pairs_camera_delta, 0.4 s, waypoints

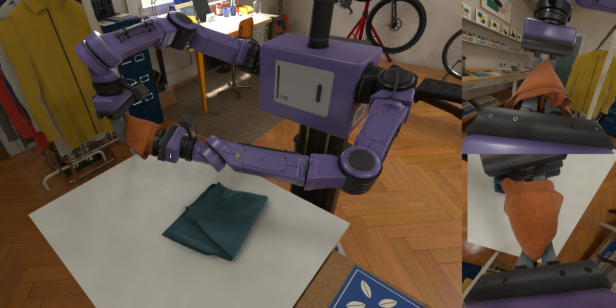R -275 -50 748, 5 79 61, -18 61 -78, 14. L -241 -49 736, -97 -24 5, 18 -59 79, 13. Base. Camera 1567, -5 -80 -60

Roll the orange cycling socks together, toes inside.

R: position x=+1 y=+1 z=-1 rotation rx=-0.3 ry=+0.1 rz=-0.1 grip=-4 | L: position x=-1 y=-2 z=+0 rotation rx=+0.1 ry=+0.1 rz=+0.1 grip=+1 | base forward=+0 left=+0 turn_left=+0.0
